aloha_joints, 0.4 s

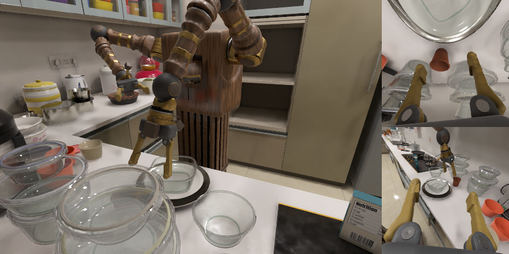R joints 126 57 17 143 105 -36 -22, 367 -112 242, 50 85 -15, 85 -52 -13, 100. L joints 125 0 8 90 -16 -15 31, 584 183 124, 33 -6 -94, -21 97 -14, 89. Torso joints 431. Camera 900 533 421, -76 -53 -38, -56 83 -2
[2.184, 0.007, 0.136, 1.571, -0.274, -0.263, 0.540, 0.89, 2.207, 1.003, 0.294, 2.490, 1.825, -0.634, -0.376, 1.00, 0.431]

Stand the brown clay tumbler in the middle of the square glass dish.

[2.080, -0.183, 0.062, 1.333, -0.290, -0.350, 0.589, 0.91, 2.207, 1.003, 0.295, 2.490, 1.823, -0.633, -0.375, 1.00, 0.431]
